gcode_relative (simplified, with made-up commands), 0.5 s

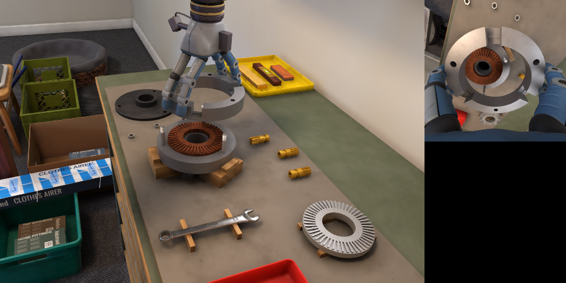R 846 242 148, -1 0 -100, 86 51 -1, 126, tips 19 -83 140, 18 84 140, -18 85 140, -18 -85 139. Base. Camera 617 -377 483, 31 77 -56, 94 -35 4

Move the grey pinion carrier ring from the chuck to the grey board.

G91 G1 X68.2 Y87.8 Z-17.8
